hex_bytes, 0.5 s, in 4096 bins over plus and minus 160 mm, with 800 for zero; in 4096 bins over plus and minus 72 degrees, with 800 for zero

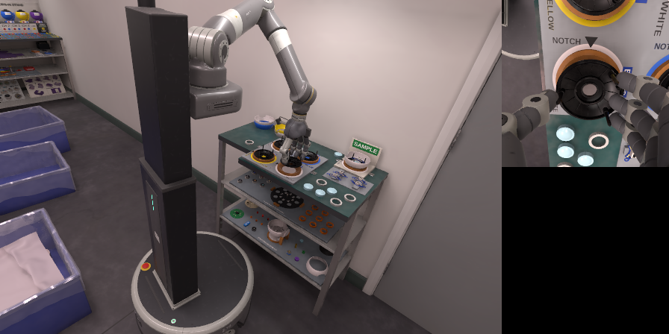R 232 589 1062, 0 100 0, 66 0 75, 64, tips 0 -47 176, 30 46 178, 0 41 177, -30 45 178. Base. Camera 674, 5 53 85, 100 -9 0

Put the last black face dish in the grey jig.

8127EB8C1800800800AD1800800800800800800800800800800800800800800800
